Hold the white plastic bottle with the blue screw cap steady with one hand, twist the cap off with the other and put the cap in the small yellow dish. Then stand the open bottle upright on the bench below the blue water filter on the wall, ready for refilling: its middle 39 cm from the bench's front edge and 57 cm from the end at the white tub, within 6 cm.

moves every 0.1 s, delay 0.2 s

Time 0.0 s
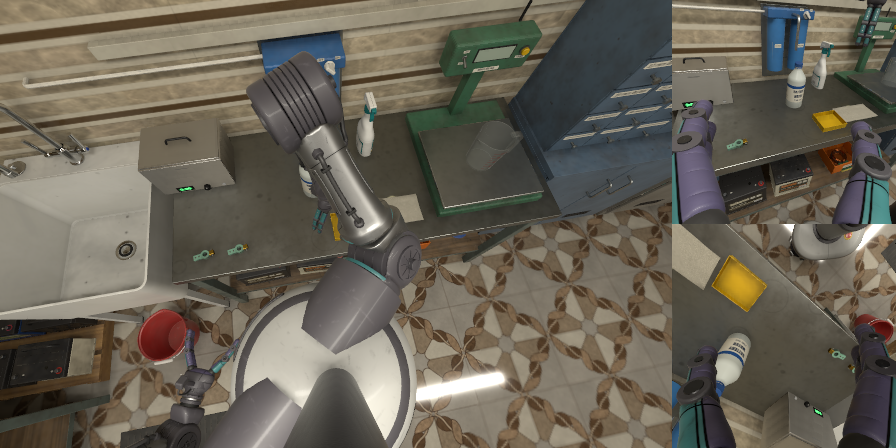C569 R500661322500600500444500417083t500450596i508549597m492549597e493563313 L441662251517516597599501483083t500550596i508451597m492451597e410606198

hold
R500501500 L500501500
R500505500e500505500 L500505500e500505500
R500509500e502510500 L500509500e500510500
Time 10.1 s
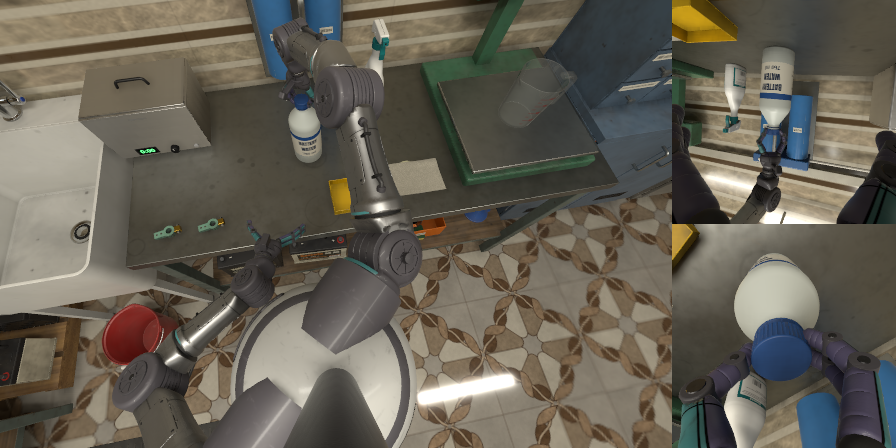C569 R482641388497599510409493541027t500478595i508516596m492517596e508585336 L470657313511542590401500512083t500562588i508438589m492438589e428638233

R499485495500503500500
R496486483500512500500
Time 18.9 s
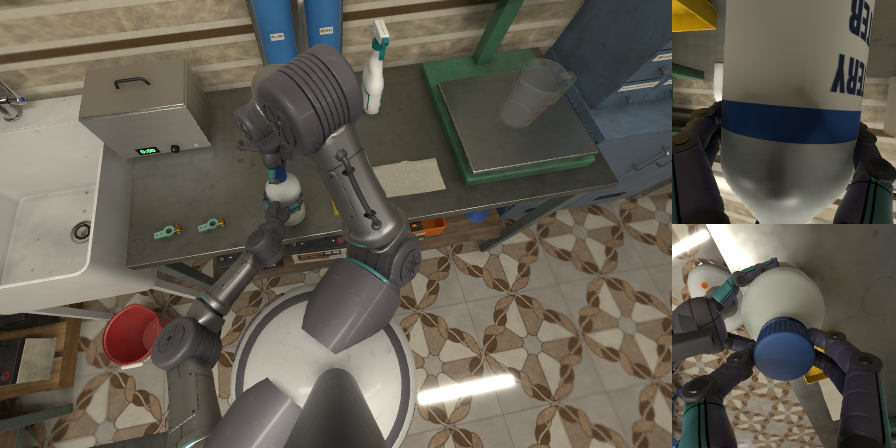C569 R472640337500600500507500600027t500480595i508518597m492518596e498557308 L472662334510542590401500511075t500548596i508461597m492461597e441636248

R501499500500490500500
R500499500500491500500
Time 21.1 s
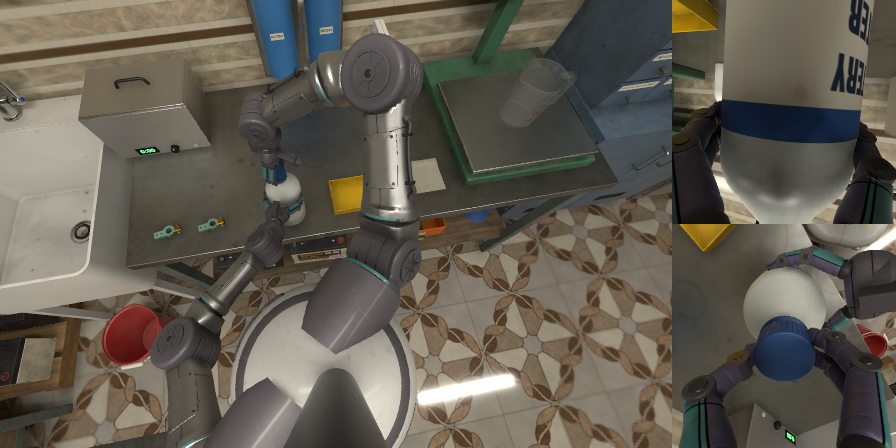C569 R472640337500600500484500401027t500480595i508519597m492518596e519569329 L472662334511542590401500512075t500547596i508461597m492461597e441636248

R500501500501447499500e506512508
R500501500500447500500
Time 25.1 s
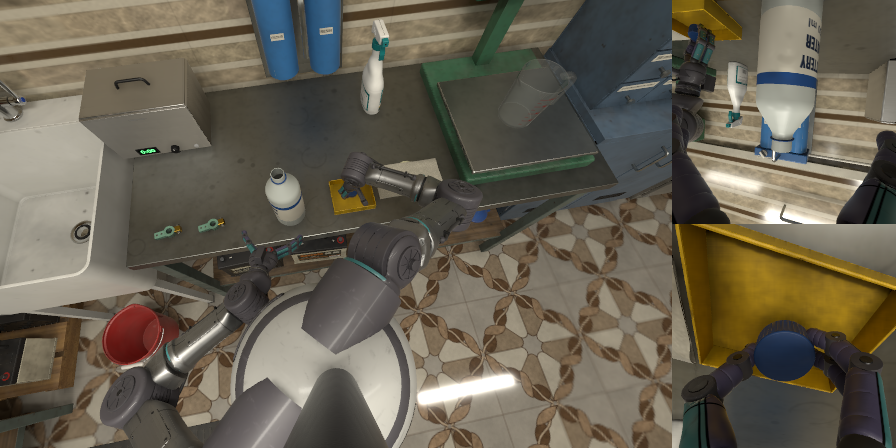C569 R515688350498598519414508449027t500480595i508518597m492518596e563634315 L469654306511542590401500512083t500563588i508437588m492438588e425637228

R500502500499499500500 L500500500
hold
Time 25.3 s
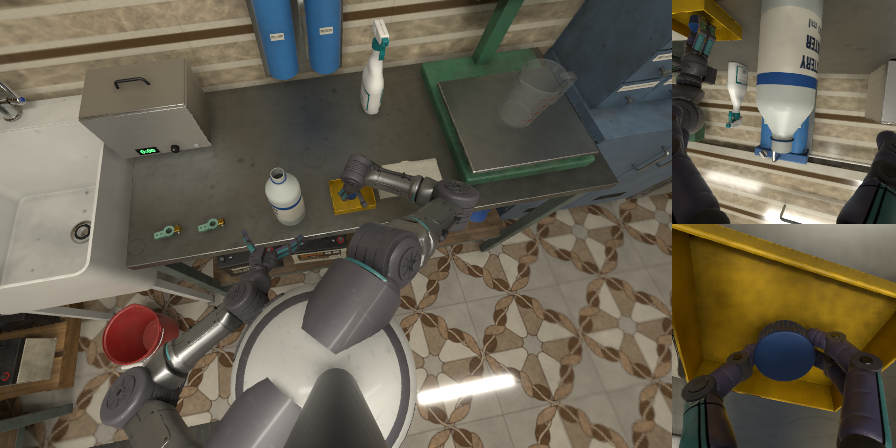C569 R515690350498598518414508449027t500480595i508518597m492518596e562634315 L469653306511542590401500512083t500563588i508437588m492438588e425637228

R500500500500500500500
hold
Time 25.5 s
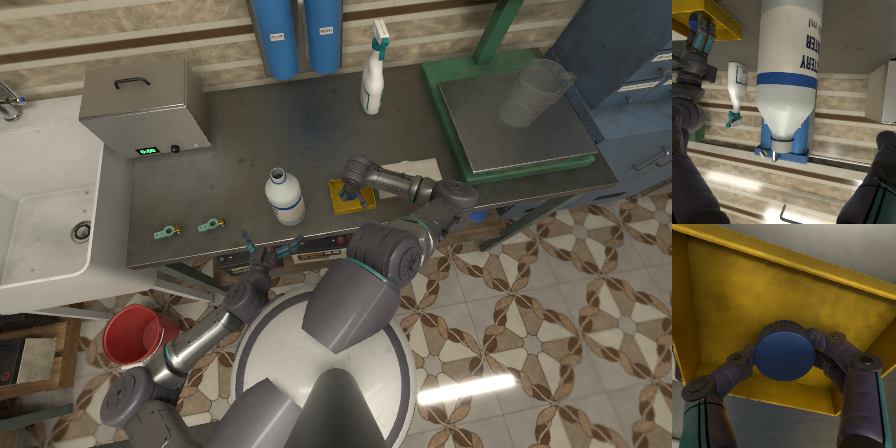C569 R515690350498598517415508448027t500480595i508518597m492518596e562634315 L469654306511542590401500512083t500563588i508437588m492438588e425637228

Rt500527487i500477489m500478491
Rt500510497i500491498m500492498
Rt500499500i500500501m500500501
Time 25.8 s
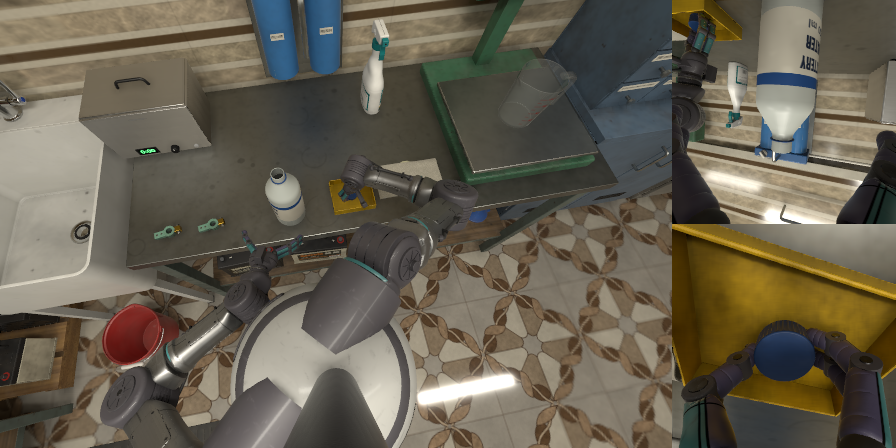C569 R515691350498598517415508449027t500480595i508519597m492518596e562634315 L469654306511542590401500512083t500563588i508437588m492438588e425637228

R500500500i500501500m500501500
hold
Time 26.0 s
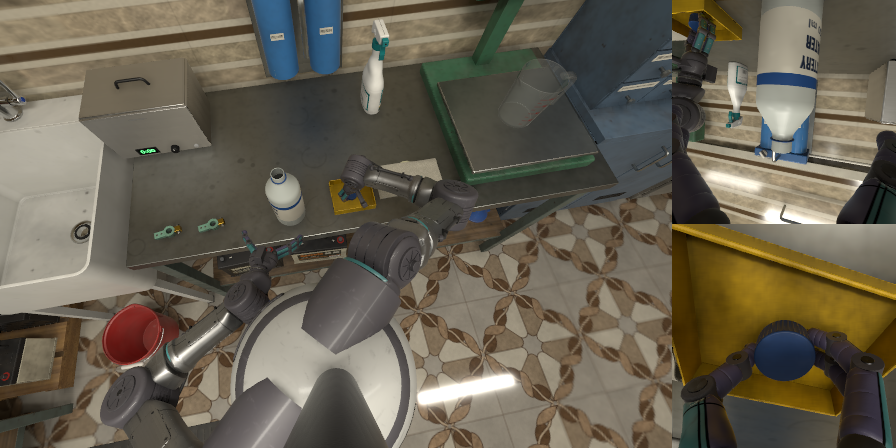C569 R515691350498598517415508449029t500479595i508520597m492519597e562634315 L469654306511542590401500512083t500563588i508437588m492438588e425637228

Rt500501500i500501500
R500499499t500498500i500503500m500502500
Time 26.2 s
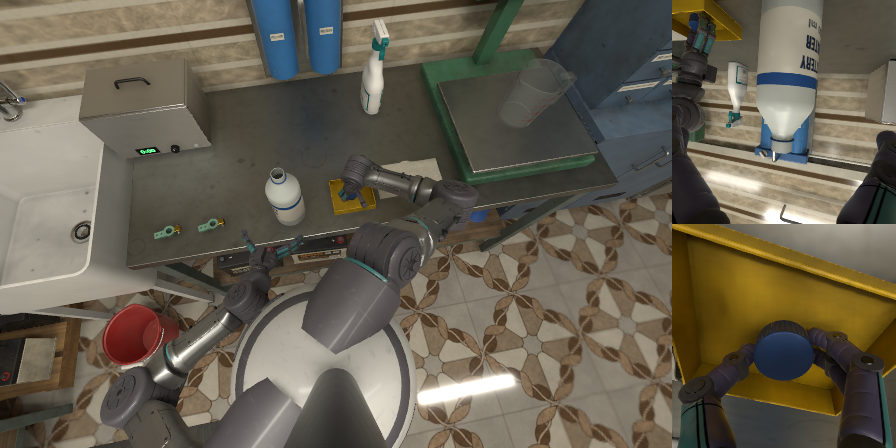C569 R515691350498598517415507449031t500478595i508520597m492520597e562634315 L469654306511542590401500512083t500563588i508437588m492438588e425637228

R500496499t500493500i500508500m500507500
R500492500t500489500i500512499m500512499
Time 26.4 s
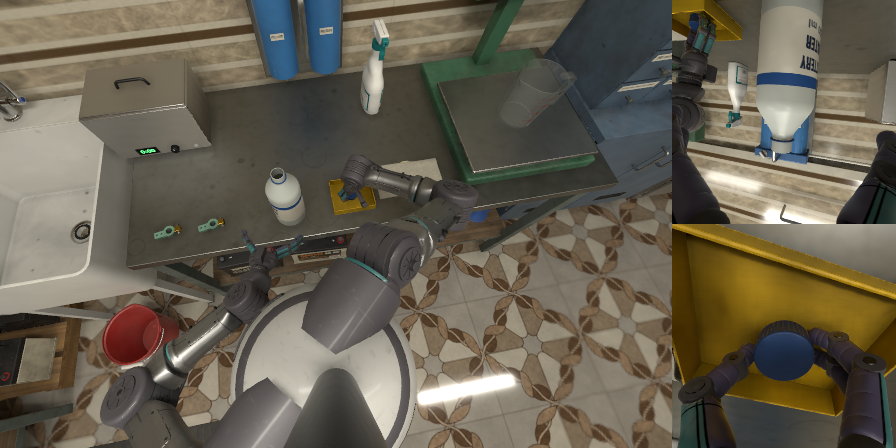C569 R515690350498598517415507449033t500477596i508521597m492521597e562634315 L469654306511542590401500512083t500563588i508437588m492438588e425637228

R500485500499497501500t500488501i500512500m500512500
R500477500499493503500t500489500i500511500m500512500e507492498
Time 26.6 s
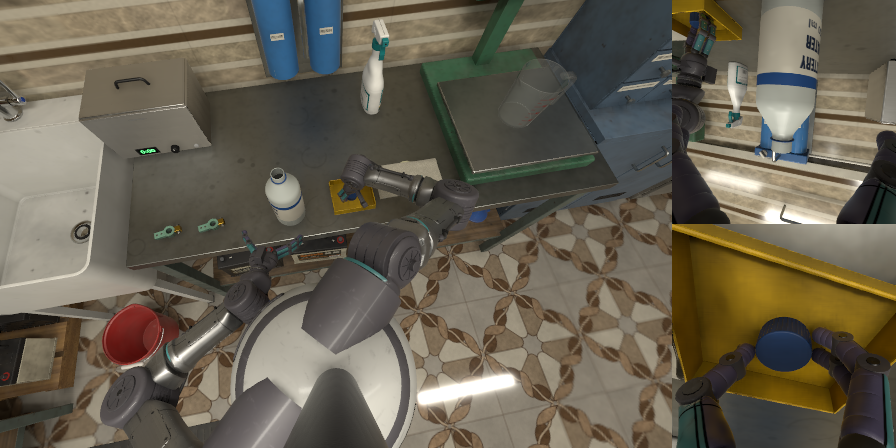C569 R515689350498598517415507449044t500472596i508527597m492526597e562634316 L469654306511542590401500512083t500563588i508437588m492438588e425637228

R496468499498486507500t500489500i500511500m500511500e509492495
R493462497497480511500t500489500i500511500m500511500e510492494
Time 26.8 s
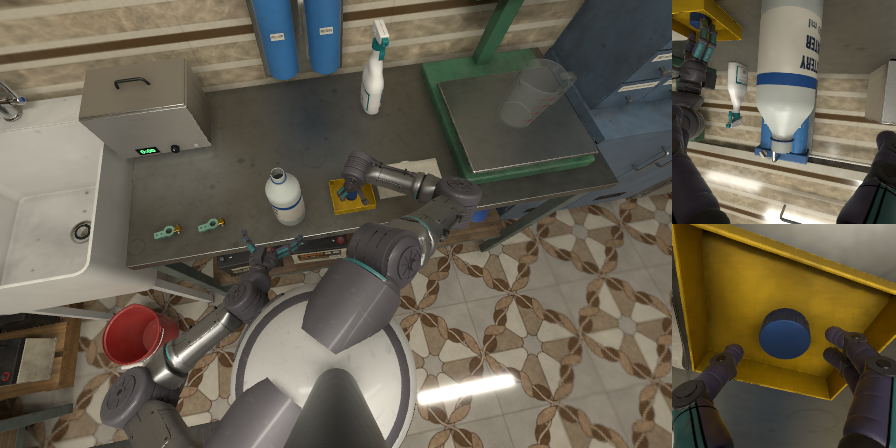C569 R515684350495599516417505444058t500464596i508534597m492534597e564632315 L469654306511542590401500512083t500563588i508437588m492438588e425637228

R488464496498475514500t500491501i500511500m500511500e508495494
R485470495498472516500t500490498i500511498m500511498e504498496
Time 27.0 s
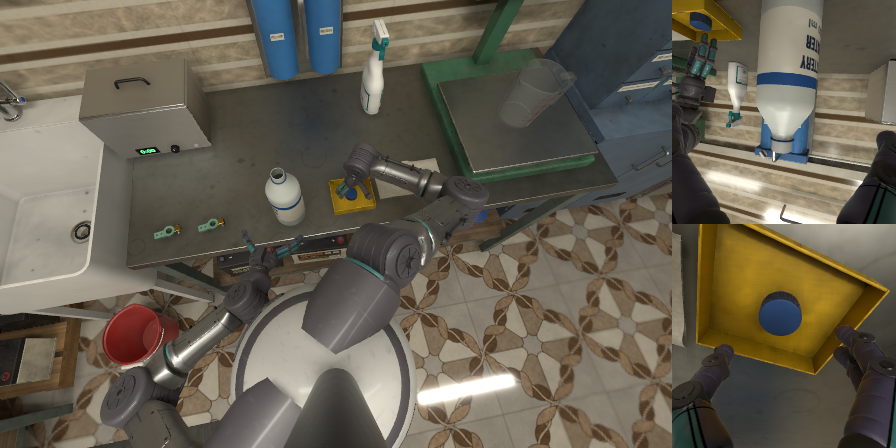C569 R513676350486598513426498433072t500458596i508541597m492541597e566630314 L469654306511542590401500512083t500563588i508437588m492438588e425637228

R483476494499471517500t500488495i500510496m500511496e501500498
R482479494501471518500t500488493i500511494m500511494e499503499
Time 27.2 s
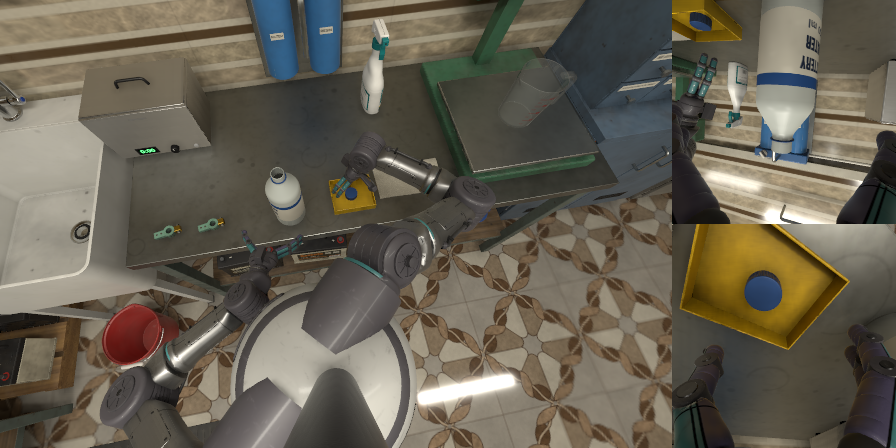C569 R510669348472596507442489419083t500452596i508548597m492548596e567629313 L469653306511542590401500512083t500563588i508437588m492438588e425637228

R482479494504472518500t500488492i500511493m500511493e498505499
R482479494505473519500t500493495m500508495e497506499
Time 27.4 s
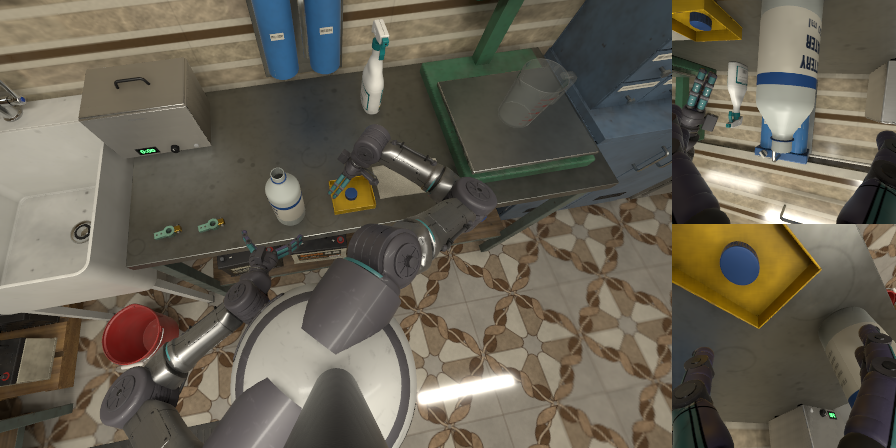C569 R505665347459591500462483409083t500444592i508554594m492554594e567630313 L469653306511542590401500512083t500563588i508437588m492438588e425637228

R482480494507474521500e496508499
R482480495508475521500e495509500
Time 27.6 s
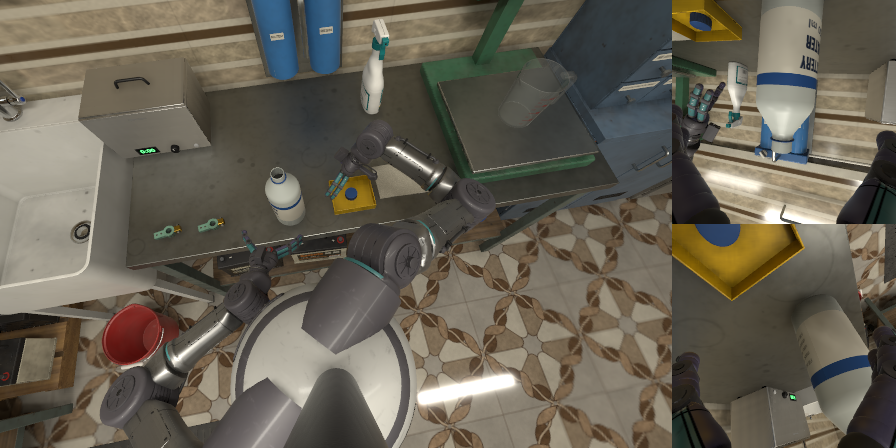C569 R501660345447585493484482403083t500438588i508560590m492560590e566631313 L469653306511542590401500512083t500563588i508437588m492438588e425637228

R484482495509478520500
R486484495508482518500
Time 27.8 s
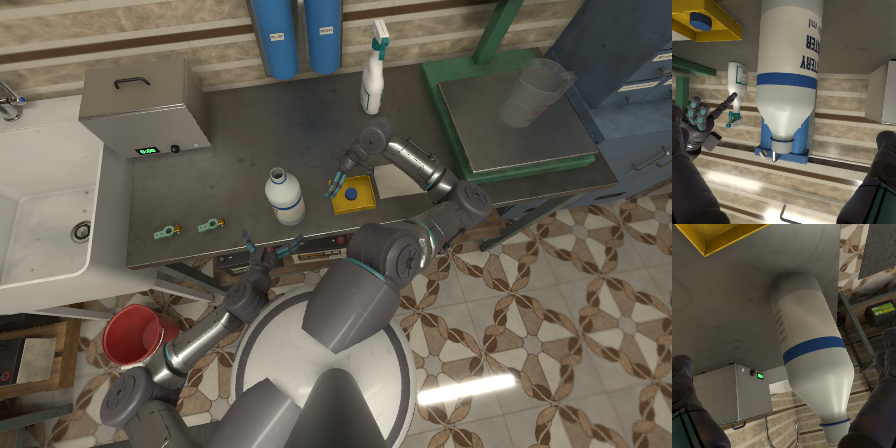C569 R497656344436576487505487401083t500437587i508562589m492562589e565633313 L469653306511542590401500512083t500563588i508437588m492438588e425637228

R490489496506488513500
R494494498504493508500
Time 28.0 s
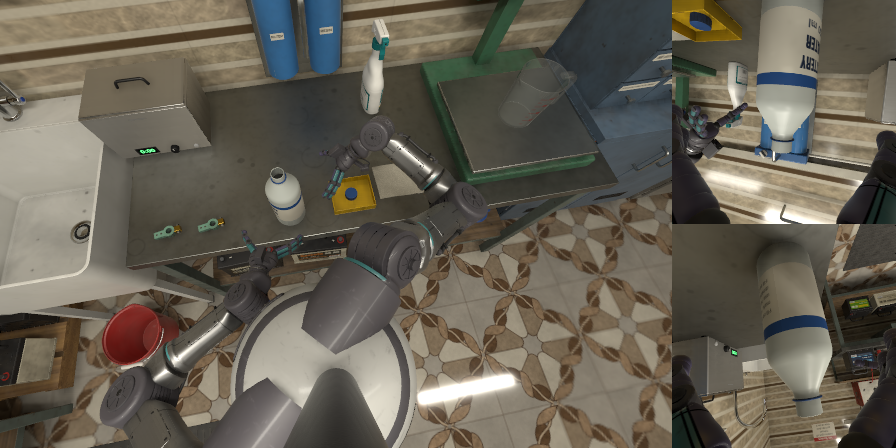C569 R494652343429568482520495402083t500437587i508562589m492562589e564634313 L469653306511542590401500512083t500563588i508437588m492438588e425637228

R497497499
hold
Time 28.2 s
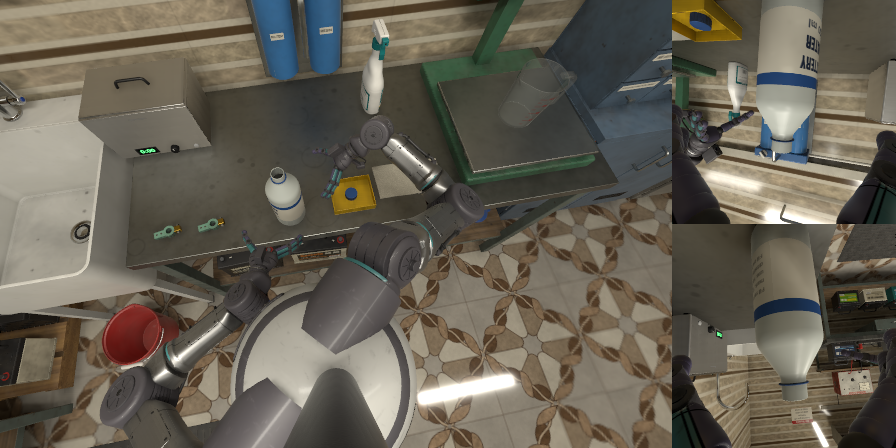C569 R493651343425563480525500403083t500437587i508562589m492562589e563635313 L469653306511542590401500512083t500563588i508437588m492438588e425637228

R500500500500500500500
hold
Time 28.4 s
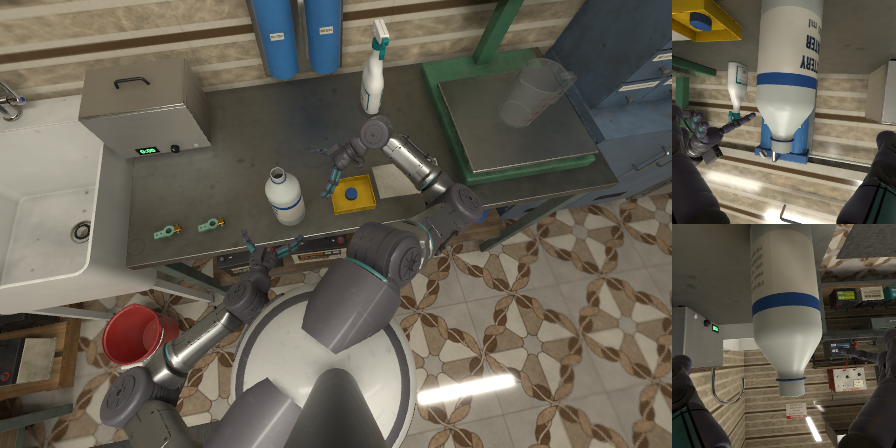C569 R492650343425563480526500403083t500437587i508562589m492562589e563635313 L469653306511542590401500512083t500563588i508437588m492438588e425637228

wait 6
R493504497t500503503i500497503m500497503
R485508495t500505504i500495504m500495504
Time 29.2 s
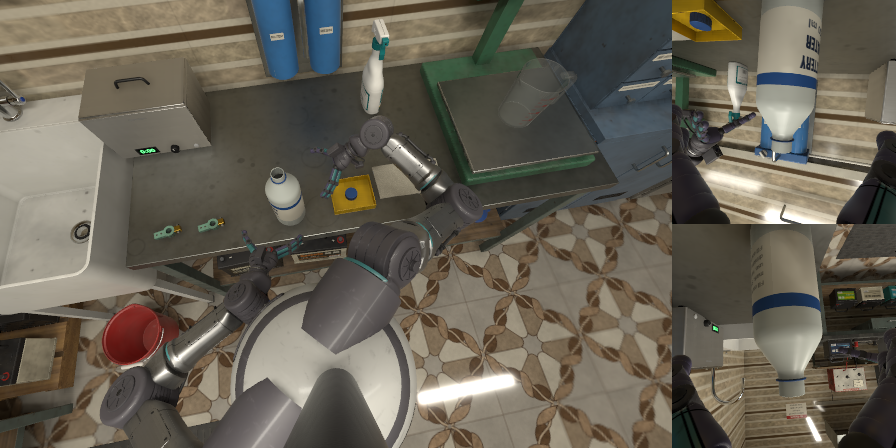C569 R492650343425563480526500403083t500437587i508562589m492562589e563635313 L469653306511542590401500512083t500563588i508437588m492438588e425637228

R475512492e491503508
R469515490t500505503i500494504m500493504e487504511
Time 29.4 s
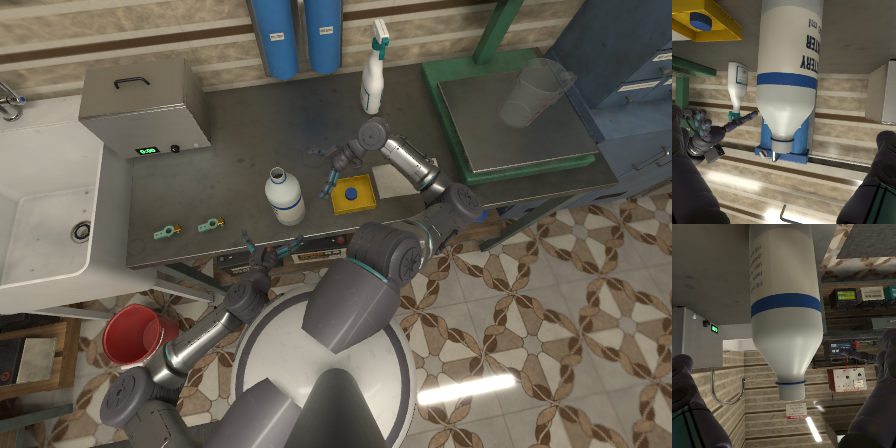C569 R489652342425563480526500403083t500439590i508560591m492560591e562635314 L469653306511542590401500512083t500563588i508437588m492438588e425637228

R469515491t500506504i500493504m500492504e488499514
R473513492i500493504m500493504e490491517
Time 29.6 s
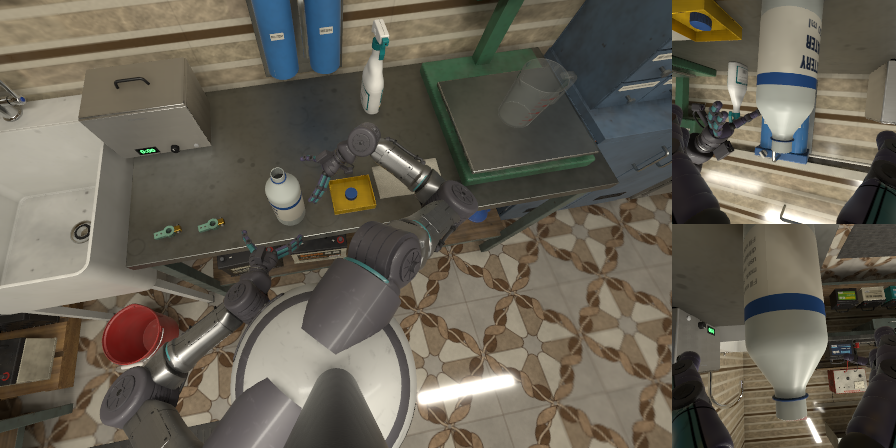C569 R483655339425563480526500403083t500442591i508557593m492557593e560636316 L469653306511542590401500512083t500563588i508437588m492438588e425637228

R480509495t500505503i500493503m500494503e493489515
R488506497t500505503i500493502m500495502e495492510
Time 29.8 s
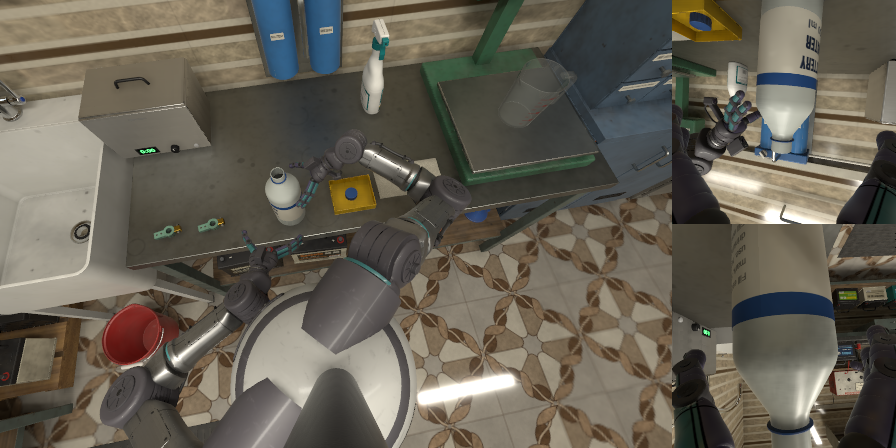C569 R477658338425563480526500403083t500446594i508553595m492552595e558635320 L469653306511542590401500512083t500563588i508437588m492438588e425637228

R494503498t500505502m500494501e497496505
Rt500505501i500495500m500495500
